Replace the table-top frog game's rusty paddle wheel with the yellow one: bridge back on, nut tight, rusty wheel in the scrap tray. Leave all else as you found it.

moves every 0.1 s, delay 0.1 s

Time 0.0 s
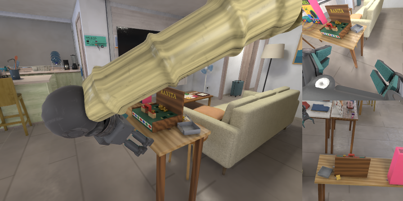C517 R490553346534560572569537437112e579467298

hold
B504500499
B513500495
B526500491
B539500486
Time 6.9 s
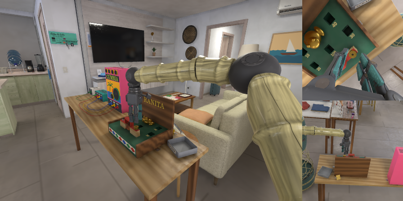C517 R482575424500600500466500406036e573508348

R499516499
R500518499
R500517500e503507505
R500512500e503506504
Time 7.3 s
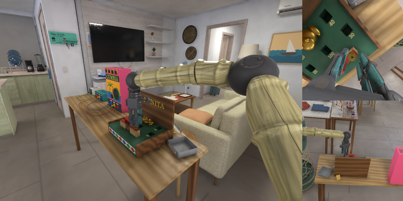C517 R482582424500600500466500406036e574510349

R500508500e501504502
Re500502501
hold
hold
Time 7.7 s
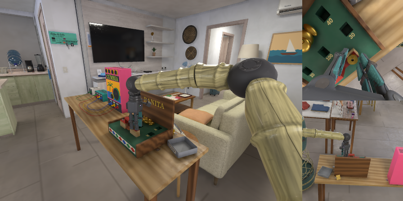C517 R482585424500600500466500406036e574512350

R500500499500500500477
hold
R500500500
hold
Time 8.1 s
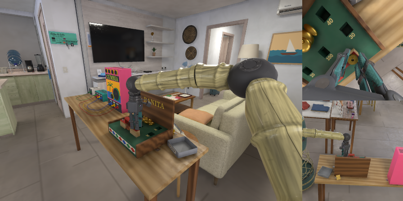C517 R482585424500600500466500406026e575512350

R499500499500496500500
R499500499500477500500
R500500499500457500500
R500500499500447500500
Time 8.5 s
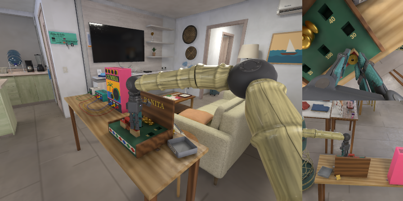C517 R482585424500600500479500402025e575513351

R500500499500445500500
R500500499499444501500
R500500499499444501500
R500500499499446500500
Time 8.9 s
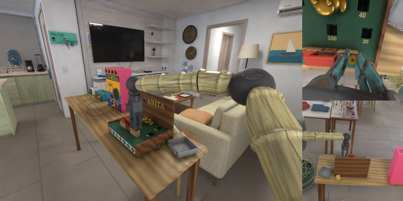C517 R482585424500600500556500417025e579520354

R500500499499446500500e507519509
R500500499499447500500
R500499499499447500500
R500499499499446500500
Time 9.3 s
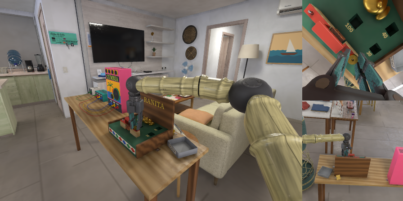C517 R482586424500600501598500481025e582527357

R500499499499447500500
R500499499499448500500
R500499499499448500500
R500499499499447500500e502516506
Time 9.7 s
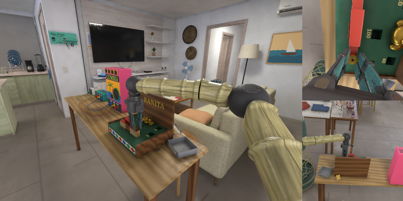C517 R482586424500600501583499556025e583532360

R500499499499448500500
R500499499499447500500
R500499499499447500500
R500499499498448500500
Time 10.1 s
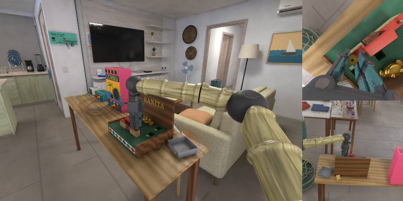C517 R482585424500600501518499598025e584538362

R500499499498448500500
R500499499499447500500
R500499499499447500500e500513504
R500499499499447500500
